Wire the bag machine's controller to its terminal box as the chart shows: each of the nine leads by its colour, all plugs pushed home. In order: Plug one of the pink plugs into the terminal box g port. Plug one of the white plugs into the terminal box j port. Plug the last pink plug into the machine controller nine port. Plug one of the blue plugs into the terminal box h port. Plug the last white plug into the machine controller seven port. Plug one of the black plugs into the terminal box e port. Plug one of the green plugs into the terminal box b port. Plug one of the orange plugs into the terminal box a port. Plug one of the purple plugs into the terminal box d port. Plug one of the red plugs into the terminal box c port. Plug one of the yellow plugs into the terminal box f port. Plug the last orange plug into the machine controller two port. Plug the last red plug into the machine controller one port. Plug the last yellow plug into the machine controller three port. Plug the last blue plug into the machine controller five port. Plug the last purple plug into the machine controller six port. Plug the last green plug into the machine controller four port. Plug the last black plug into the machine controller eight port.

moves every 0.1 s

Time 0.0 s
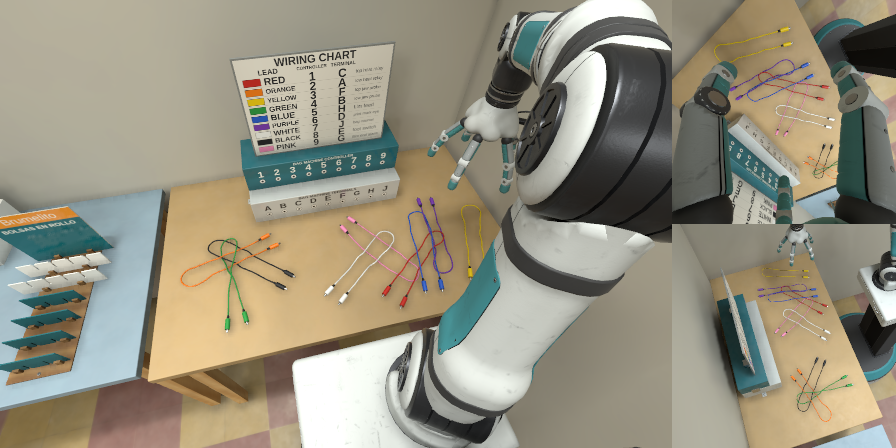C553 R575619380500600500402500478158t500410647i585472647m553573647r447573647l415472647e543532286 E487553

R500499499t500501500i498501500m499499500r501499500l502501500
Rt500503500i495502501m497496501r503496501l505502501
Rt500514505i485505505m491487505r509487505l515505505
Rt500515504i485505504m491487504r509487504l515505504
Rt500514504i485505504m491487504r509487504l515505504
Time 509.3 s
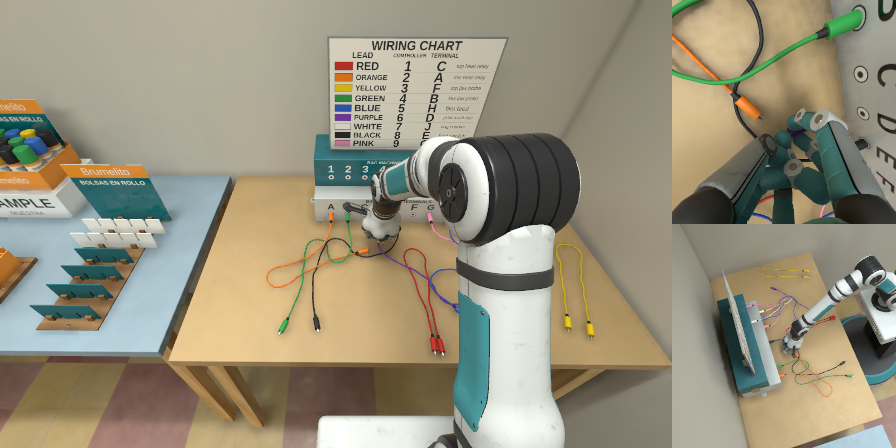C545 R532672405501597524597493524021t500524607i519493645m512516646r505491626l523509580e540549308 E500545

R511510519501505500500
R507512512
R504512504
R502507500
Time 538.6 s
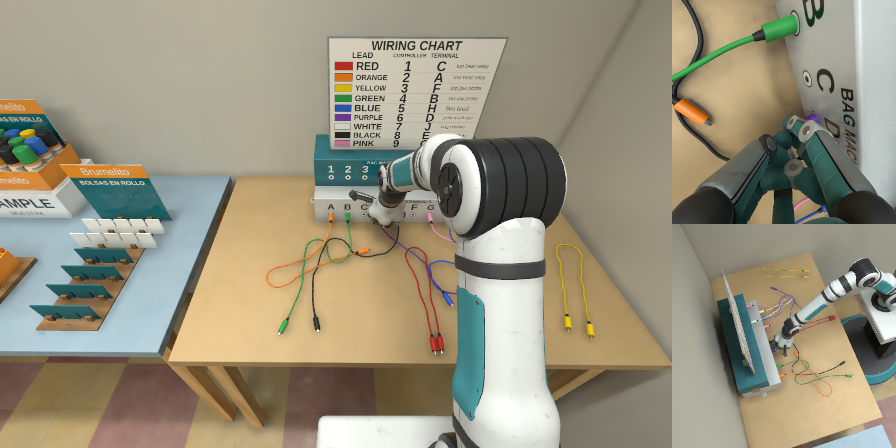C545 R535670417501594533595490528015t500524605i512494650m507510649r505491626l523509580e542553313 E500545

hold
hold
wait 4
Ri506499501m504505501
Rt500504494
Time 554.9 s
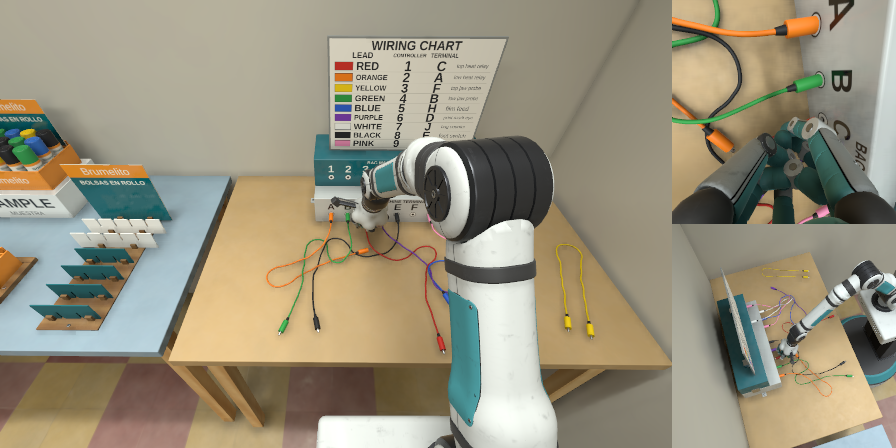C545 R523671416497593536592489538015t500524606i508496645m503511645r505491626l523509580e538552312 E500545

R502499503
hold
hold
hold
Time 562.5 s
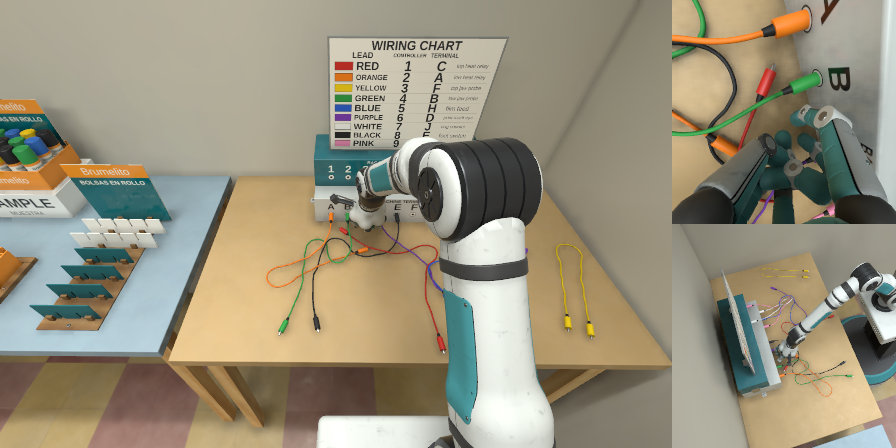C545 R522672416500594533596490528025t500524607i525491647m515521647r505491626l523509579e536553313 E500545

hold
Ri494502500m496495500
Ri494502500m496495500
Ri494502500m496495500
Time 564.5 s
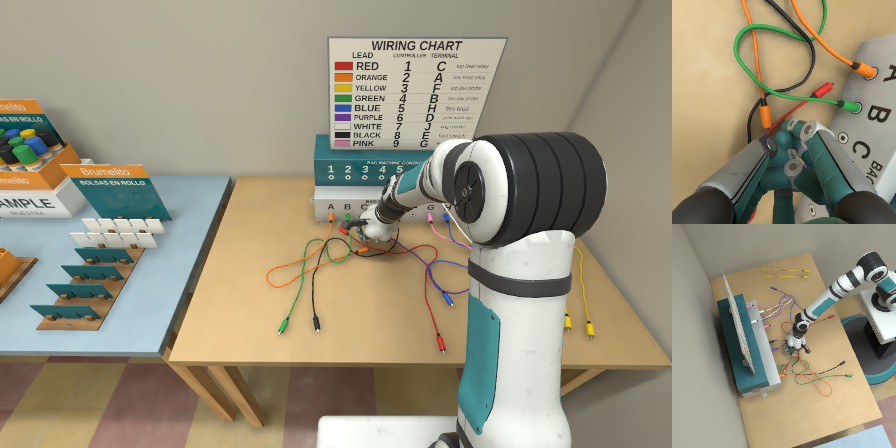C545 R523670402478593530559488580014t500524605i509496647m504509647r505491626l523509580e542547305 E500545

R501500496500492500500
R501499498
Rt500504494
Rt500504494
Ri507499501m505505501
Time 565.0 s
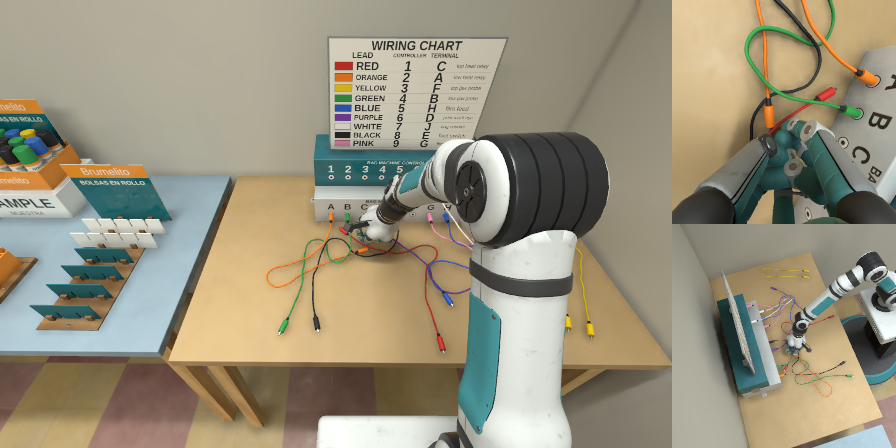C545 R523670402476593529555489582014t500524606i509496647m504509647r505491626l523509580e543547305 E500545

Rt500503493
hold
Ri506498500m505505500
Ri506498500m504505500
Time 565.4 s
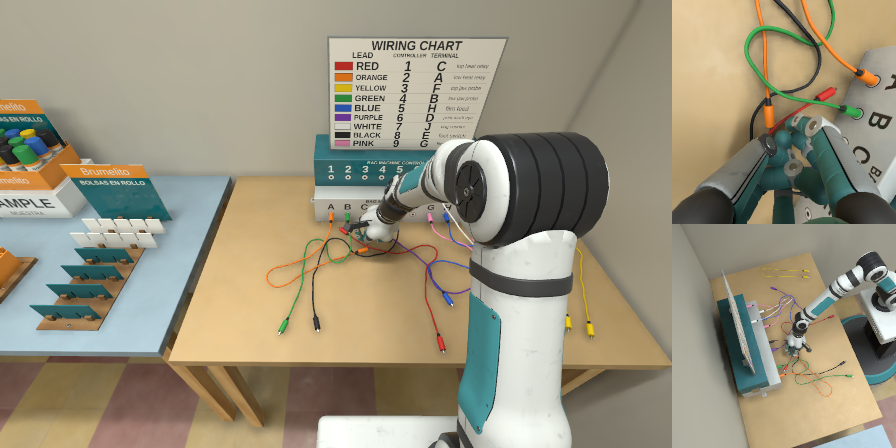C545 R523670402476593529556489582018t500524606i516495648m509513648r505491626l523509580e543547305 E500545

Rt500504494i506498500m504505500
Rt500504494i506498500m504505500
Ri504499499m503503499
hold
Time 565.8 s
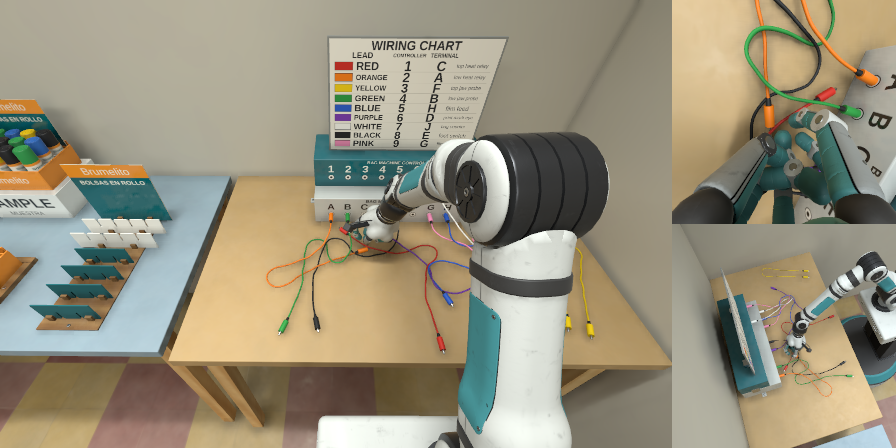C545 R523670402476593529556489582023t500524608i522493647m514519647r505490626l523509579e543547305 E500545

hold
R499504500501497500500
R497510502501494500500
R497513502500494500500
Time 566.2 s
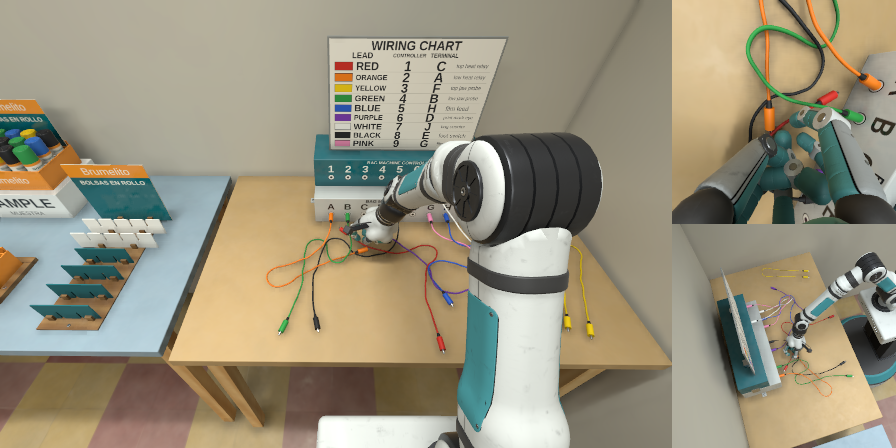C545 R522673402475593528552488585024t500524606i523493647m515519647r505491626l523509579e543548307 E500545

R498512501500495500500
R499511500
R500509499
hold
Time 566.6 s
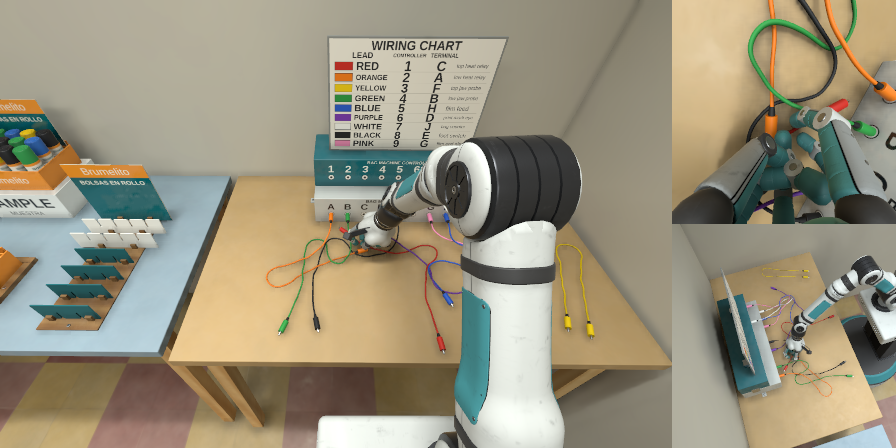C545 R521678403474593527548488587024t500524607i523493647m515519647r505491626l523509579e542551311 E500545

R501501499
hold
hold
Ri498500500m498499500
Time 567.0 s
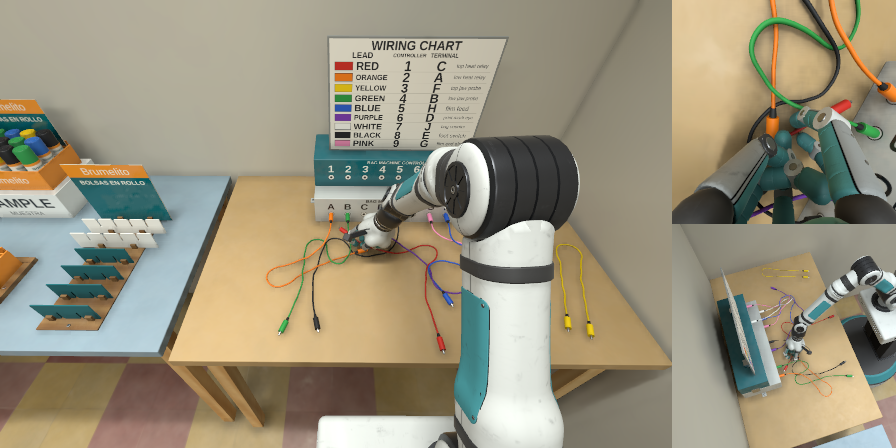C545 R521679403474593527548488587024t500524606i523493647m515519647r505491626l523509579e542551311 E500545

Ri494502500m496495500
hold
Ri494502500m496495500
R501499499i493502500m496495500
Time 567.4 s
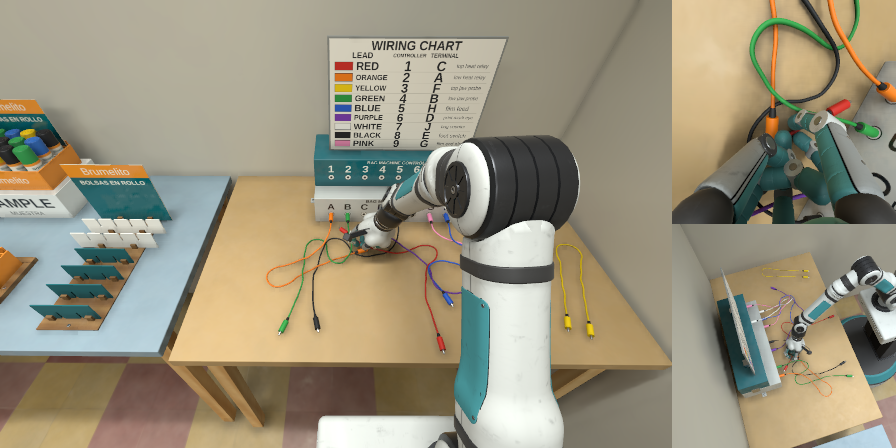C545 R521678403474593527548488587020t500524607i519494647m511516647r505491626l523509579e542551311 E500545

Ri493501500m496495500
Ri493501500m496495500
Ri493500499m496495499
Ri493500499m496495499
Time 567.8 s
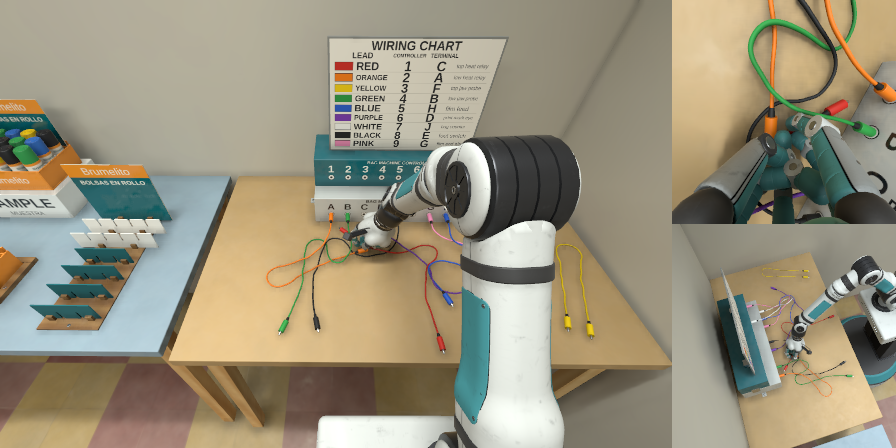C545 R521678403474592528548488587017t500524606i516495649m508512648r505491626l523509579e543551311 E500545

Ri493501499m496494499
hold
Ri493503498m496493498
Ri492504497m495490495
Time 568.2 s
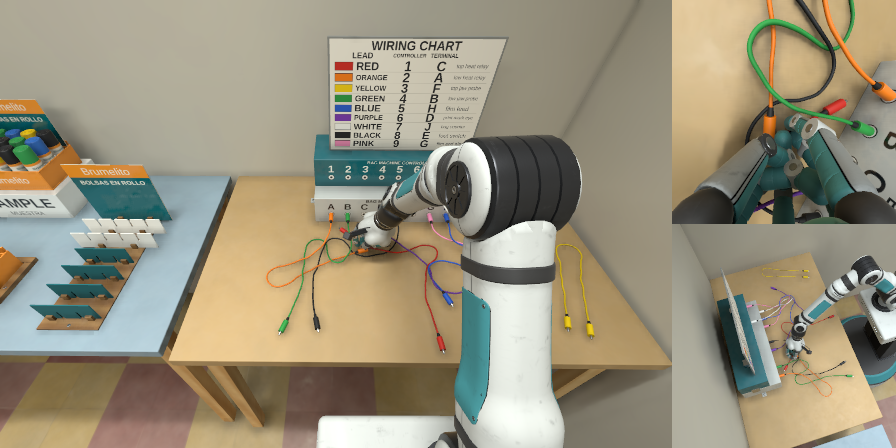C545 R521677403474592528548488587016t500524607i515494650m507510649r505491626l523509579e543551311 E500545

R502502498m493488492
R505496497m494488493
R510490497499501500500t500503493m496492495
R516489496500502500500t500503493m500496498
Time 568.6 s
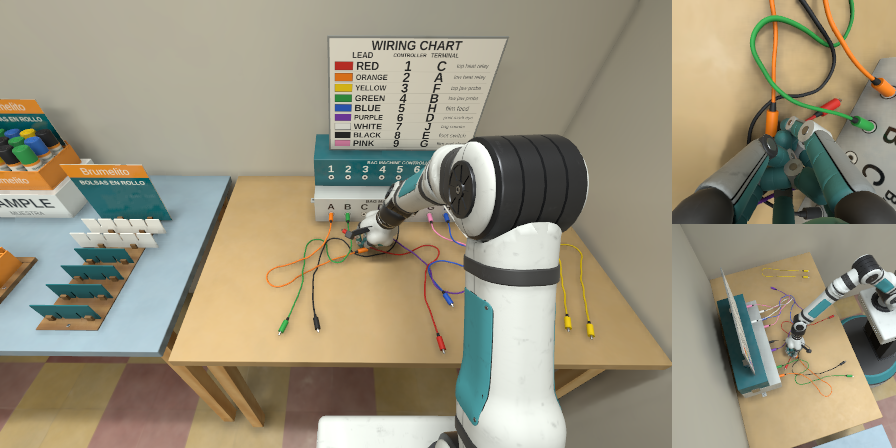C545 R523675403474593527549488587012t500524605i509493648m502507647r505491626l523509580e543550309 E500545

R520494495500503500500m502498499
R522497494500504500500m502499499
R522499494500504500500t500504494i497504499
R521500494500505500500t500504494
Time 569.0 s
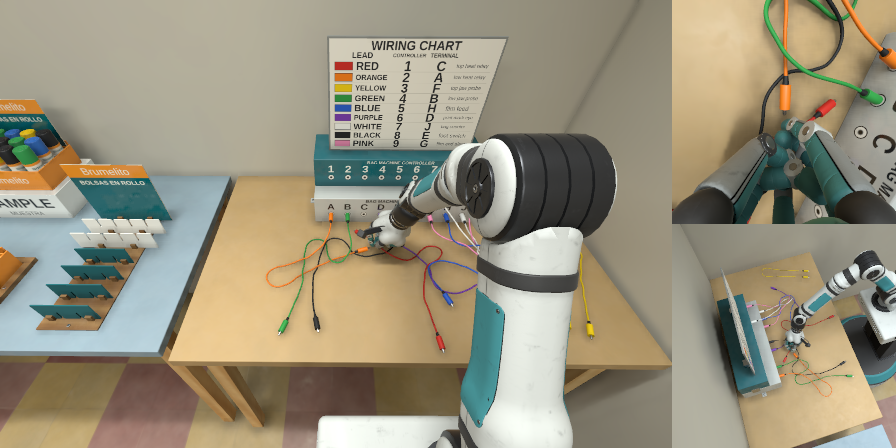C545 R532674401475592529553488584014t500524606i510495649m503510647r505491626l523509580e547548307 E500545

R520501494500505500500m502497499
R517503496500504500500t500503493
R512505498
R507504499500501499500
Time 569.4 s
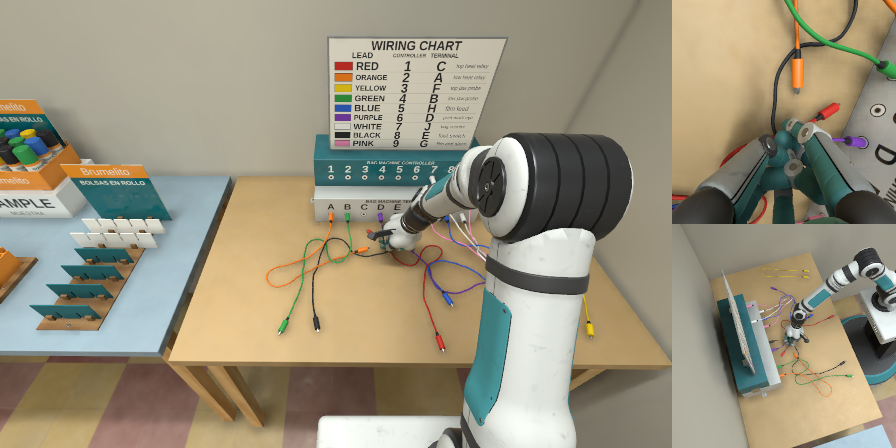C545 R539676399477592530558488581014t500524605i509495649m503510647r505491626l523509580e549548307 E500545

hold
Rt500504494
R500499499t500504494
hold
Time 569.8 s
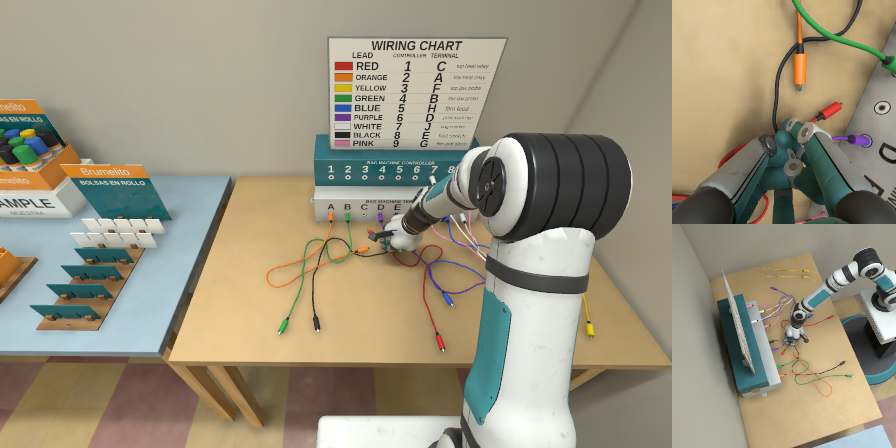C545 R539676399478593530558488580014t500524605i509495649m503510647r505491626l523509580e549548307 E500545

Rt500503493
hold
Ri506500501m506503500
Rt500504494i507500501m507503501
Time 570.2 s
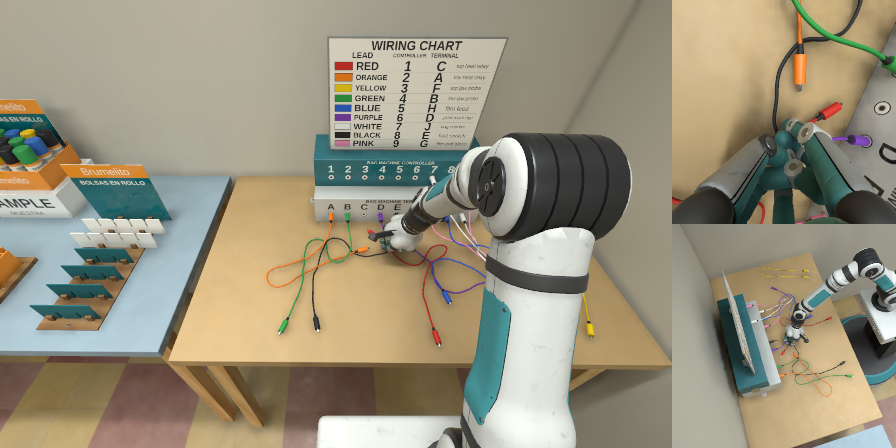C545 R539676399478593530558488580015t500524605i510495649m504511647r505491626l523509580e549548307 E500545

Rt500504494i507499501m507503500
Rt500504494i507499501m506504500
Ri506498500m504505500
Rt500503493i506498500m504505500
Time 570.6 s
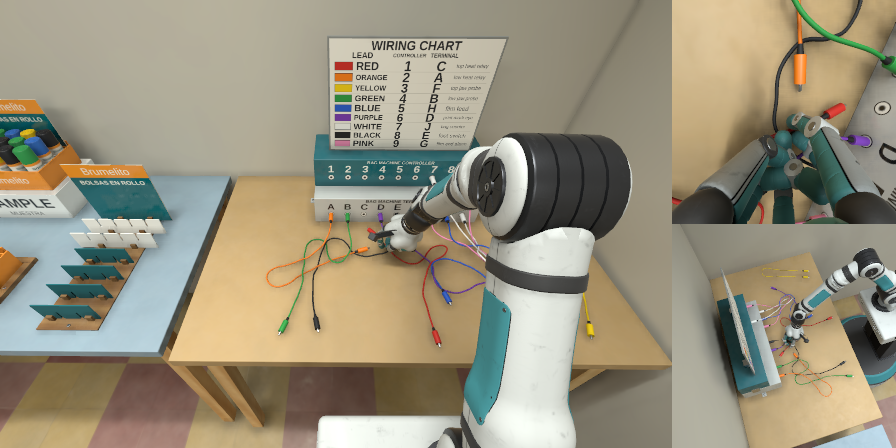C545 R539676399478593530558488580019t500524605i519494651m511515647r505491627l523509580e549548307 E500545

Rt500503493i506498500m504506500
Ri506498500m504505499r506493488
Ri506498500
Ri506498499
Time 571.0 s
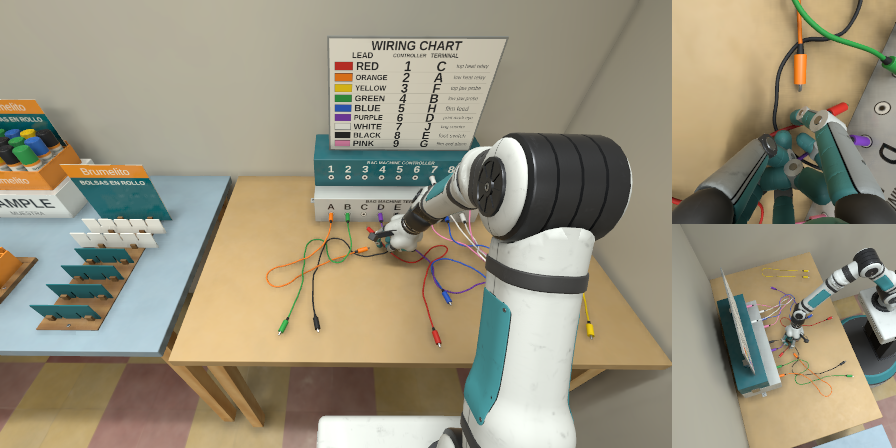C545 R539676399478593530558488580024t500524605i525492650m515520646r505491626l523509580e549548307 E500545

Rt500504494i503499499
Ri500500498
Rt500504494i498501498
Ri497501497
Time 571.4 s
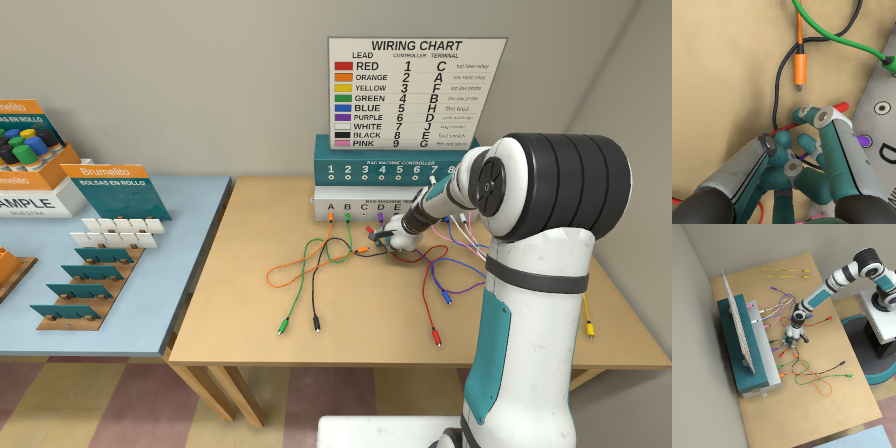C545 R539676399478593530558488580025t500524607i527491648m515521646r505491626l523509579e549548307 E500545

Rt500504493
R501497499
R501489499
R500481502500501501500
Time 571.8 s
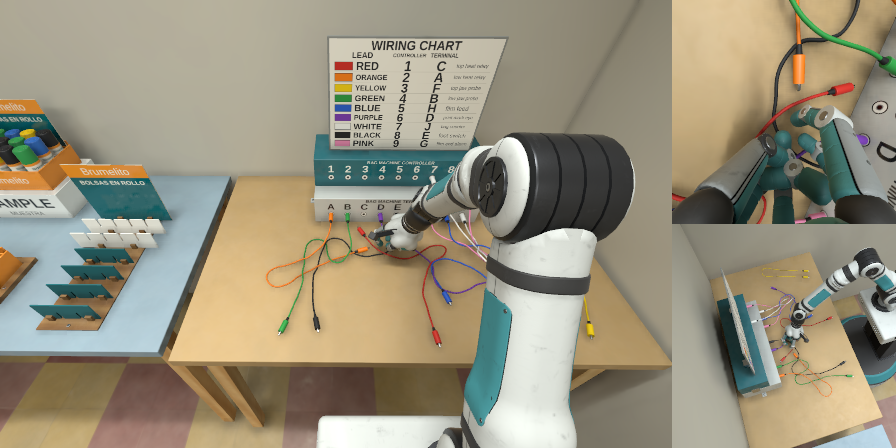C545 R539674399478593530558488580025t500524607i525492646m516521646r505491626l523509579e549547305 E500545

R498480510500506501500
R496485518500510500500
R495493522500512500500
R495500521500511500500
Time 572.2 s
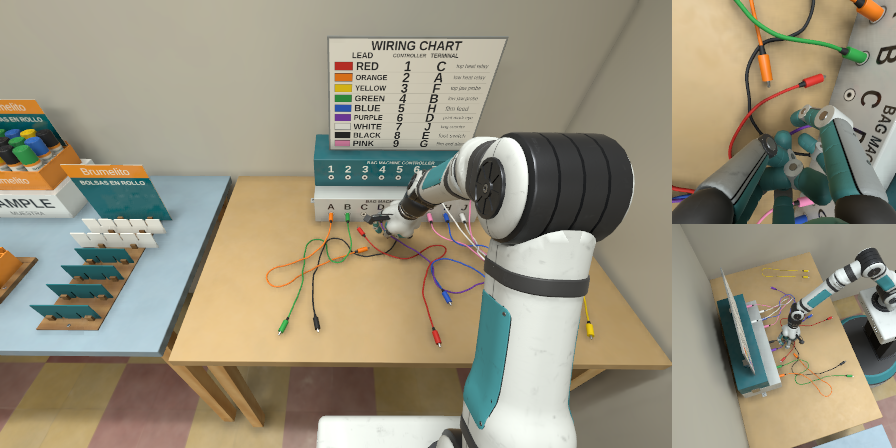C545 R538668406481593533568488572025t500524607i525492646m516521646r505491626l523509579e547547306 E500545

R497502516500509500500
R498501510500506500500
R499500504501503500500
R500499501501501500500
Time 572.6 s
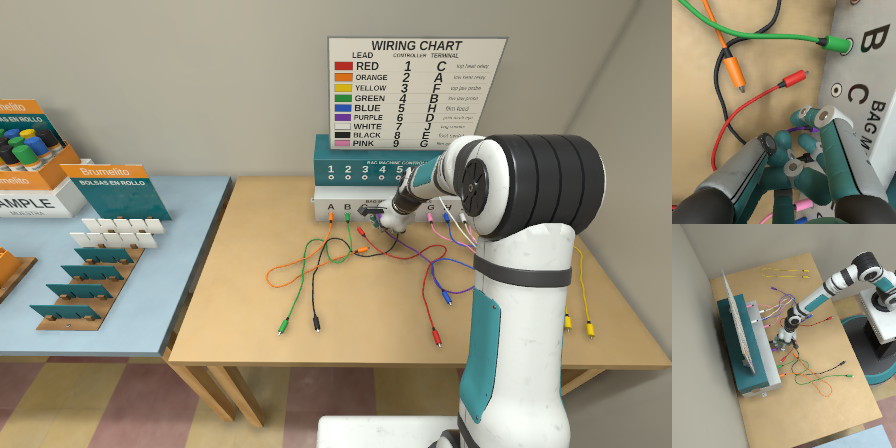C545 R537669412485593534575488565025t500524608i525492646m516521646r505491626l523509579e546549309 E500545

R501498499
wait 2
Ri498501500m499499500
Ri494502501m496495500
hold
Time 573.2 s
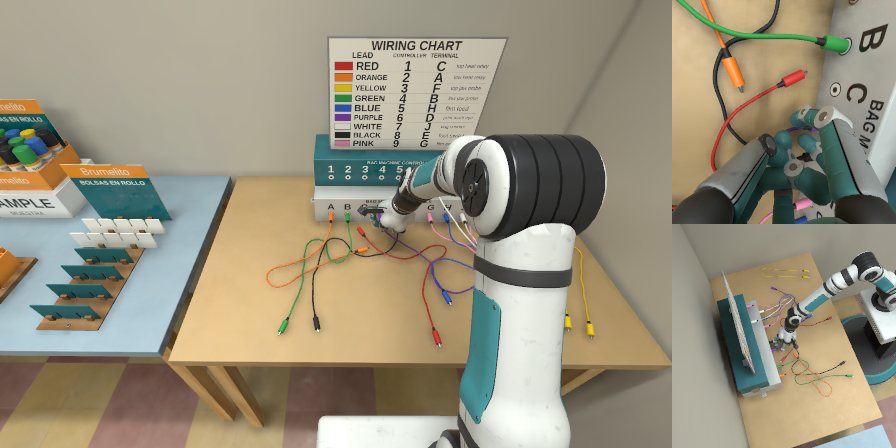C545 R537669412485593534575488565024t500524607i524492647m515520646r505491626l523509579e546549309 E500545

Ri494502500m496495500
Ri494502500m496495500
Ri494502500m496495500
Ri494502500m496495500
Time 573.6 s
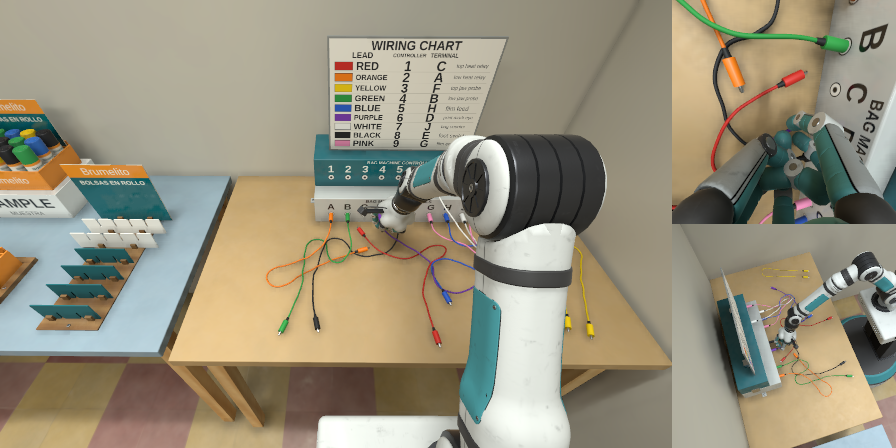C545 R537669412485593534575488565020t500524607i518494647m511515647r505491626l523509579e546549309 E500545

Ri495502499m497496500
Rm498497500
hold
hold
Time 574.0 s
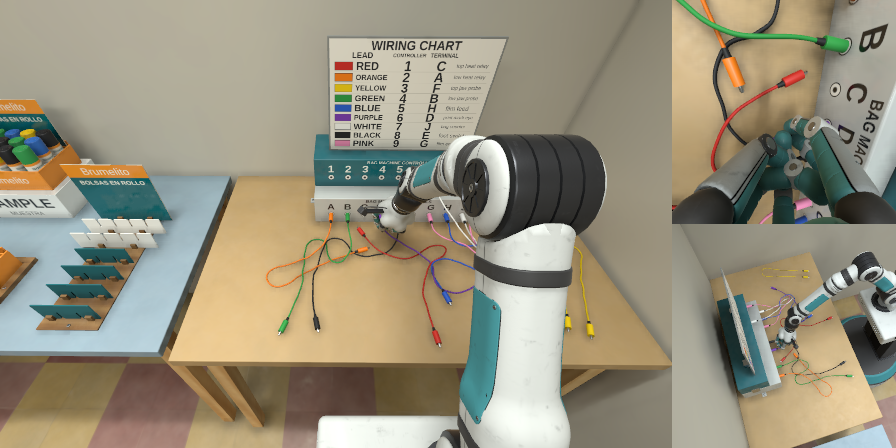C545 R537669412485593534575488565016t500524607i512496647m507510647r505491626l523509579e546549309 E500545

R492502497500501500500i499500500
R483505494500503500500
R479506493500503500500t500503493
R478507493500503500500t500503493
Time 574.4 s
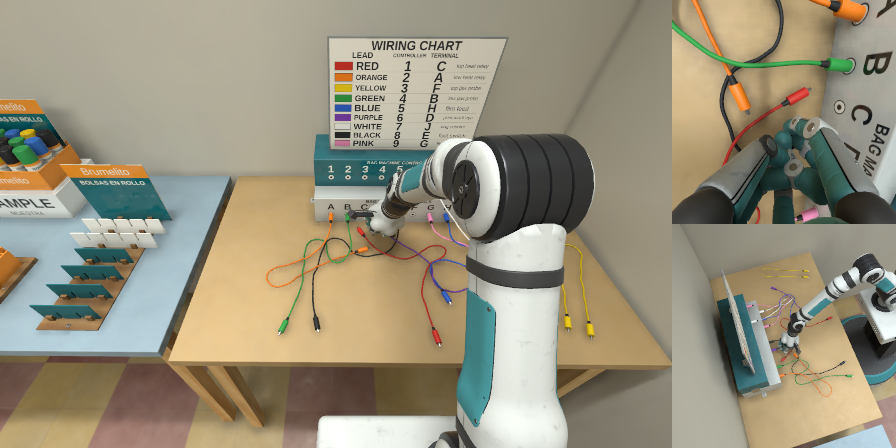C545 R529672410486593535577488562016t500524606i512496647m507511647r505491626l523509580e543549309 E500545

R481506494500503500500
R485504495500503501500t500503494
R493501497t500504494
R499500498t500504494
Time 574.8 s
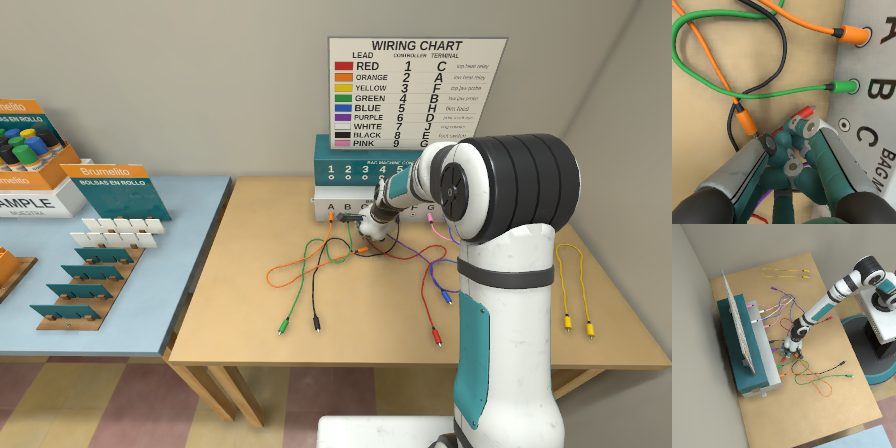C545 R524674408487593535579488560016t500524606i512496647m507511647r505491626l523509580e541549309 E500545

R501499499500500500500
Rt500503493
hold
hold
R500505501500499500500
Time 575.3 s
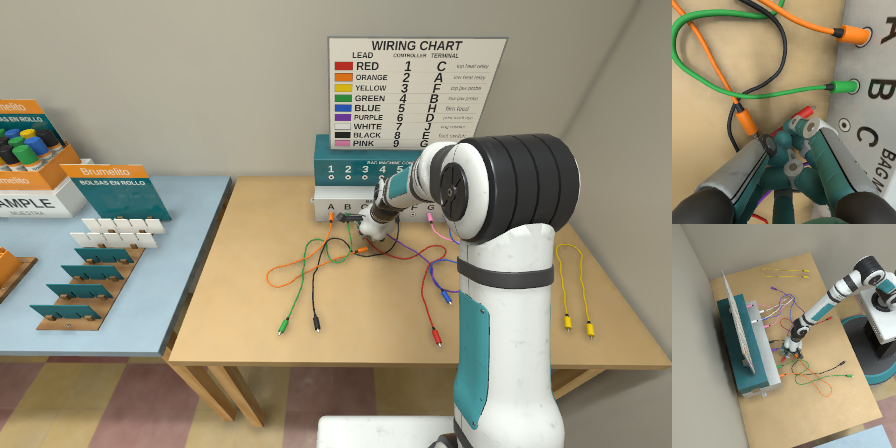C545 R524674408487593535579488560016t500524606i512496647m507511647r505491626l523509580e540549309 E500545

R500511502t500504494
R500510502t500504494
R500504502
R500502501t500503493i500501500m500498499
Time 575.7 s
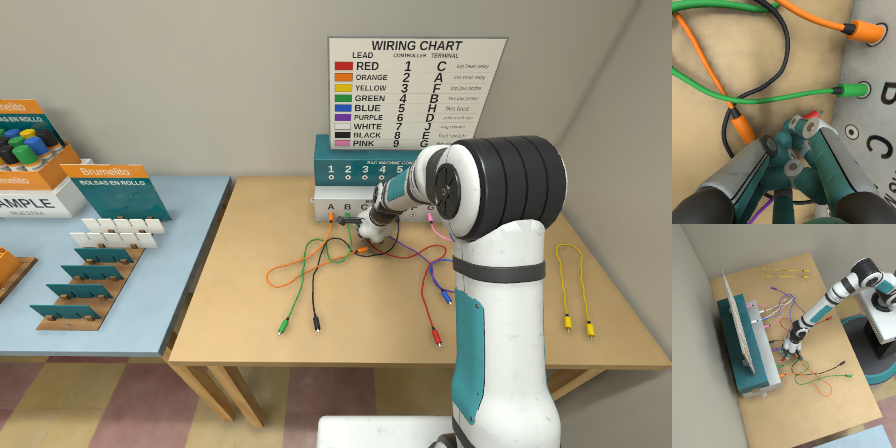C545 R524677410487593535579488561016t500524605i511495647m507511647r505491626l523509580e540552312 E500545

R500502500i500502499
R500502500i500503499m500497499
R500503500i501503500m501497500
Rt500504494i502504501
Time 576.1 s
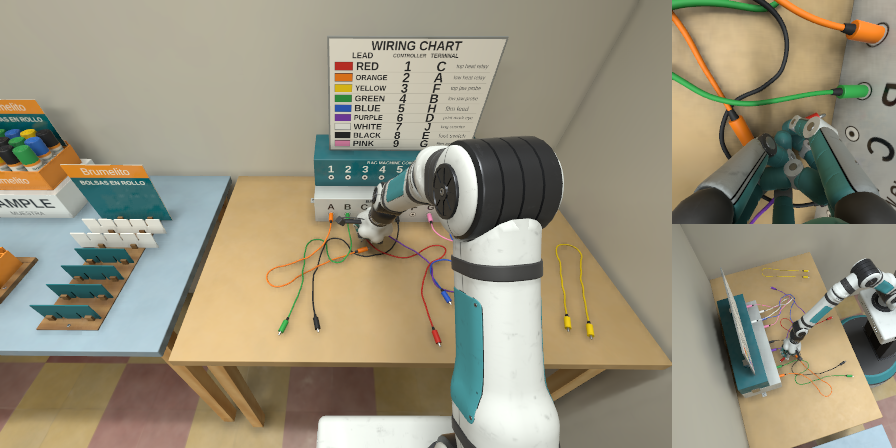C545 R523678410487593535579488560015t500524606i511496646m506510646r505491626l523509579e540552313 E500545

Rt500504494m503497501
R501503499i503505502m504497501
Rt500503493i504505502m505497501
Ri505506502m505498501
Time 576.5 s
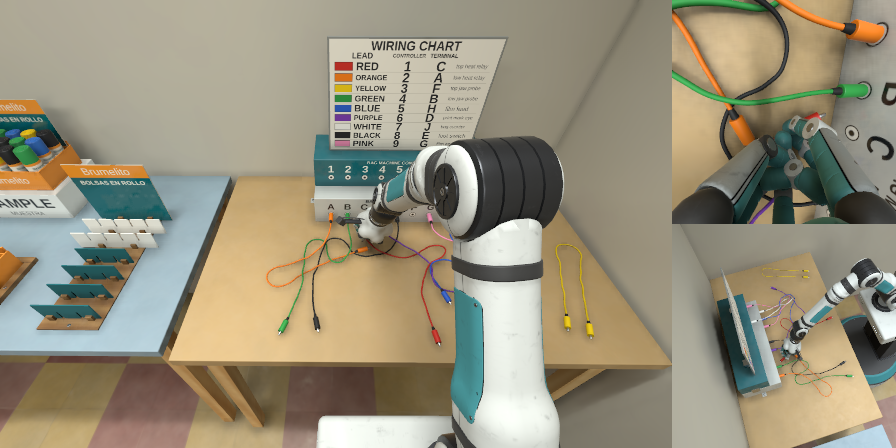C545 R523678410487592536579488560015t500524605i511496647m507510647r505491626l523509580e540552313 E500545

R500501500i505506501m505498500
R500498500t500504494
R501494500500503500500i503505499m503497498
R502489499500505500500t500504494i499504498m500496497
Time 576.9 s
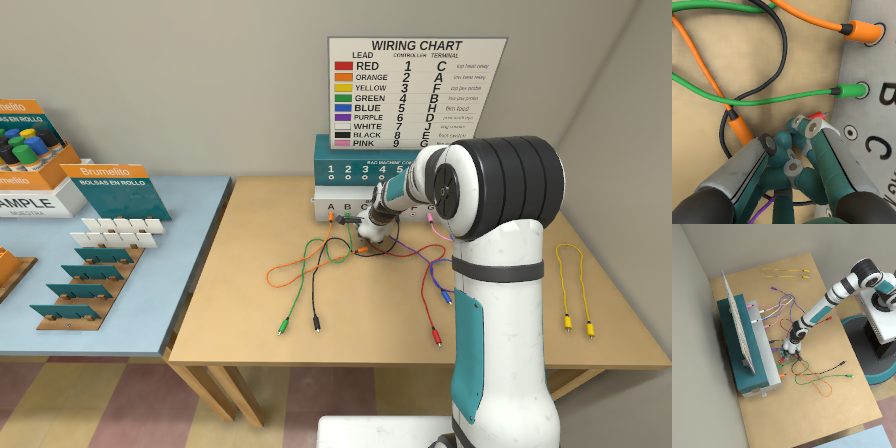C545 R524677410487593535580488559018t500524607i516498649m511512648r505491626l523509580e540551311 E500545

R503486498500507500500i496502497m496495496
R503486498500508500500t500503493i492500495m492493495
R502489499500507500500t500503493i489499494m490492494
R501493499500504500500i489500495m492493495
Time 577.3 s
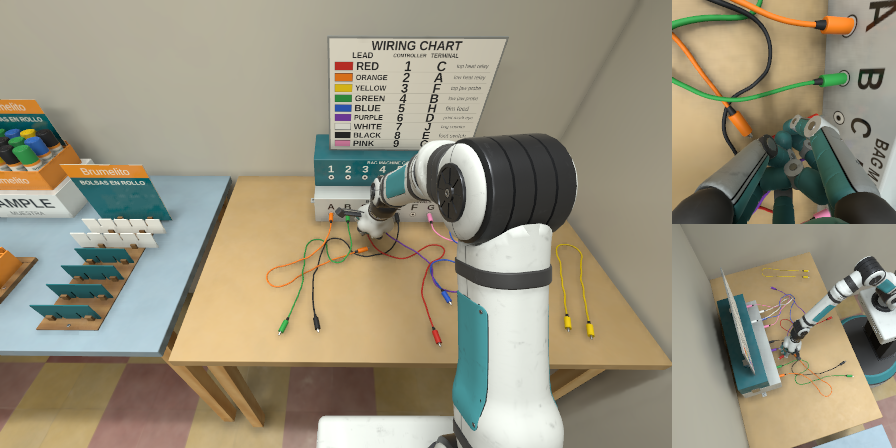C545 R524672410491593536586488550014t500524605i510495645m505509645r505491626l523509580e540549309 E500545

R501496499
hold
Rt500504494i506503503m508503504
Rt500504494i510505505m514504505
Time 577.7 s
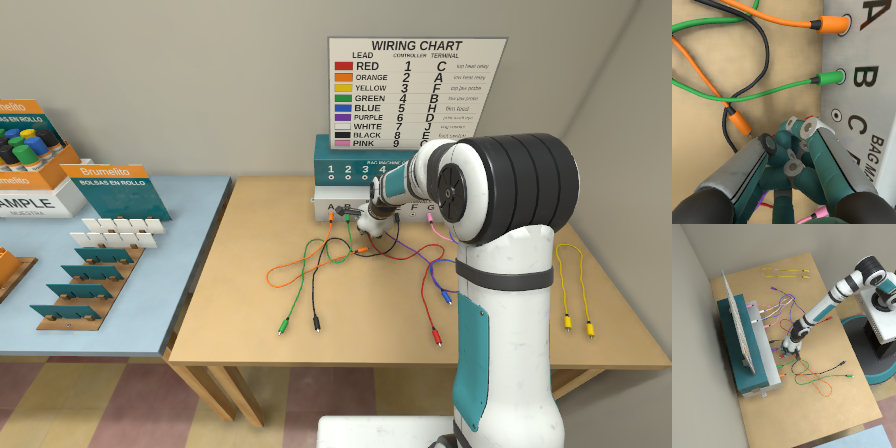C545 R524671410492593537586488549013t500524606i508494645m501508644r505491626l523509579e540549308 E500545

Ri513507505m517505506
Ri511507503m516504504
Rt500503493i504505500m508500502
Rt500503493i496502497m497496499
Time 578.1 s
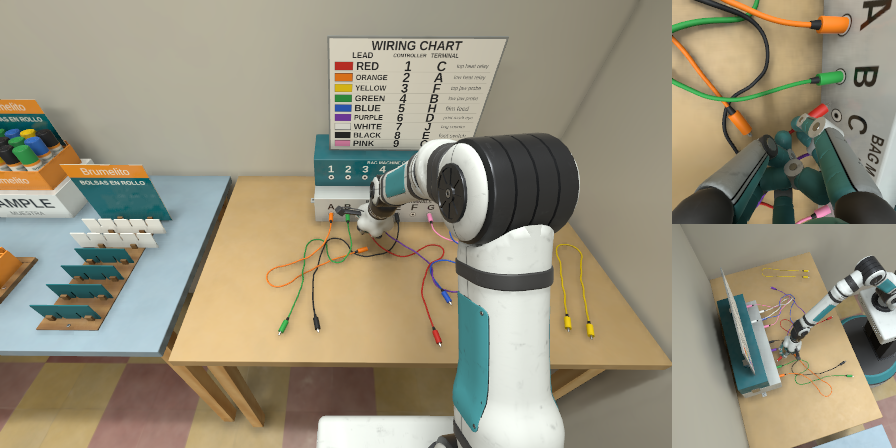C545 R524671410492593537586488549023t500524605i522500650m520515651r505491626l523509580e540549308 E500545

hold
hold
Rt500504494
hold
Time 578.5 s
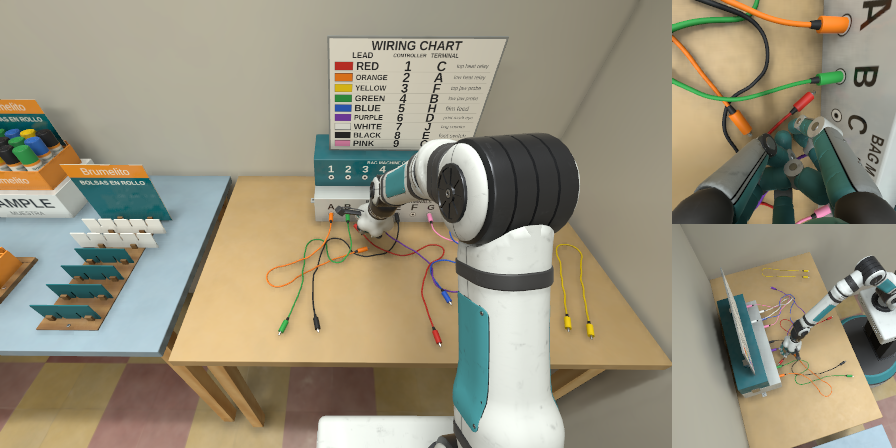C545 R524671410492593537586488549020t500524606i516499648m514512650r505491626l523509580e540549308 E500545

Rt500504494
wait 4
Rr507493488
Ri505494500m501508500r507493488
hold
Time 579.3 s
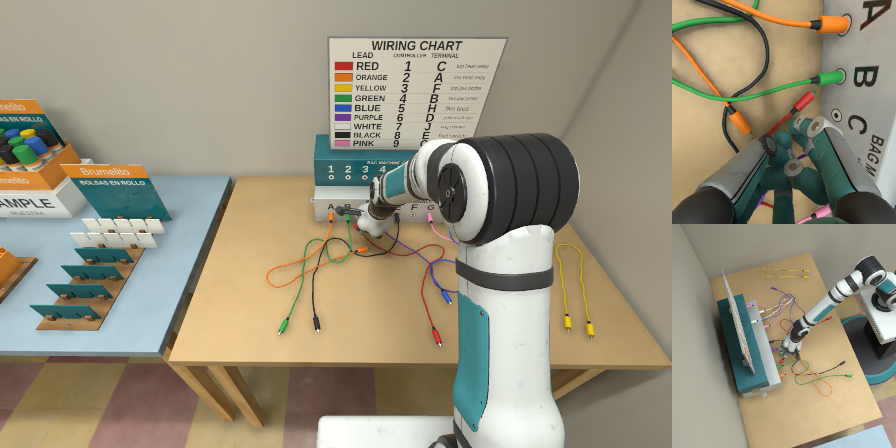C545 R524671410492593537586488549020t500524606i516498647m514513650r505491626l523509579e540549308 E500545

hold
Ri503498499m501503499
Ri501499499m499500498
hold
Rm499499498
hold
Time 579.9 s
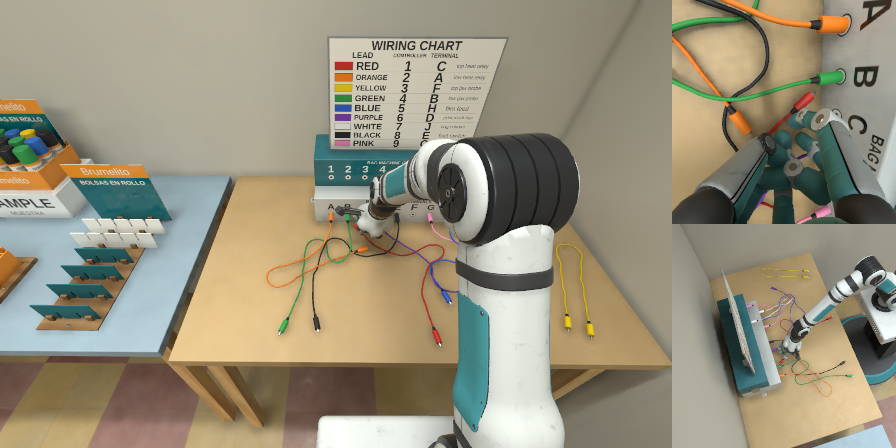C545 R524671410492593537586488549022t500524607i521493646m513518647r505491626l523509579e540549308 E500545

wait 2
Ri498501500m499498500
Ri494502500m496495500
hold
Ri494502500m496495500
Ri494502500m496495499
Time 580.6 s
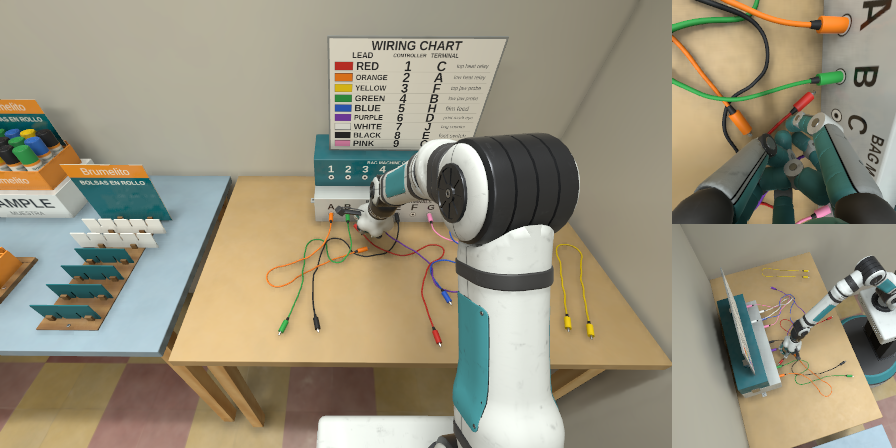C545 R524671410492593537586488549019t500524607i516495647m510514647r505491626l523509579e540549308 E500545

Rm497496500
hold
hold
Rt500503493r506493488
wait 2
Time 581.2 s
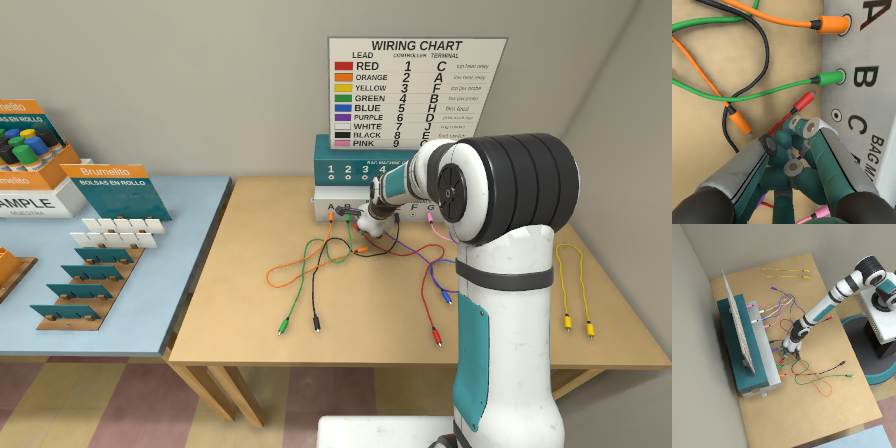C545 R524671410492593537586488549015t500524606i512496647m507510647r505491626l523509580e540549308 E500545

R499503503501492500500t500504494
R497507506501485500500t500504494
R497507506501484501500
R498505504501486501500
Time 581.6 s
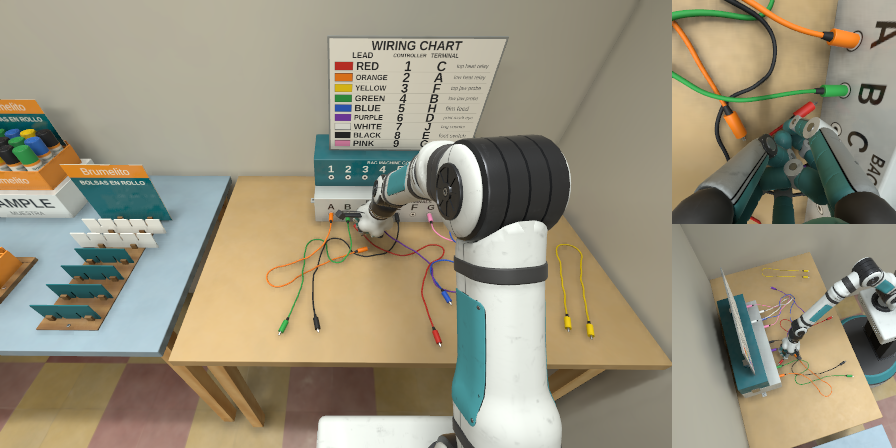C545 R523674412485592535577488563015t500525606i512496647m507510647r505491626l523509580e540551311 E500545

R499502503501492501500t500503493
Rt500503493
R501499499500499500500
hold
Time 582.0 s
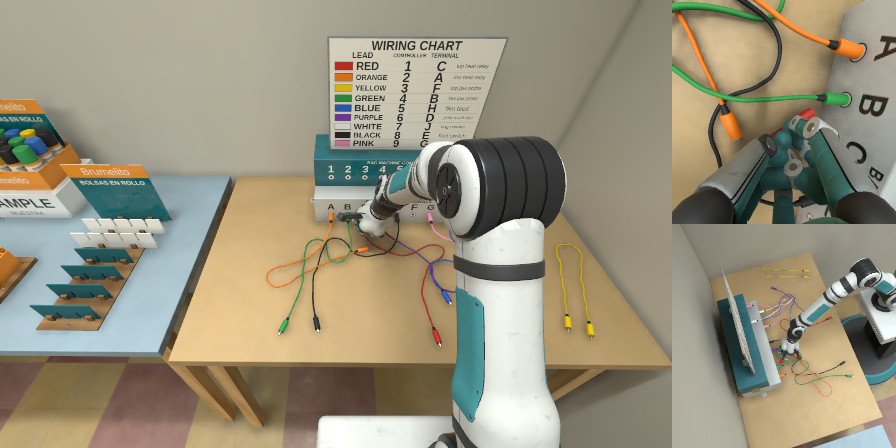C545 R522675413482592535572488569015t500524606i512496647m507510647r505491626l523509580e541552312 E500545

Rt500504494
Rt500504494
R500500499
R500504500500499500500t500503493
R500507501500498500500
